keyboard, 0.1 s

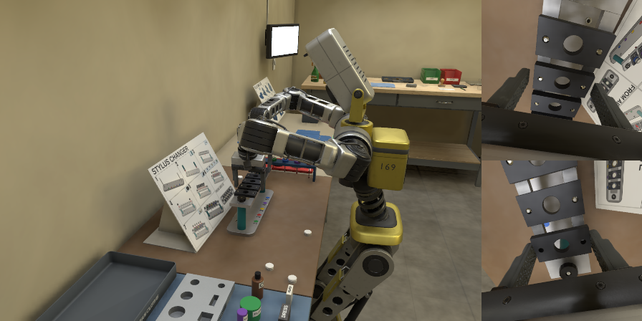R 71 567 1440, 0 100 0, -96 0 27, 73. L 32 577 1297, 5 98 17, -96 0 27, 86. Base. Camera 707, 0 35 94, 100 0 0

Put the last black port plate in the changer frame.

R> f1 x10
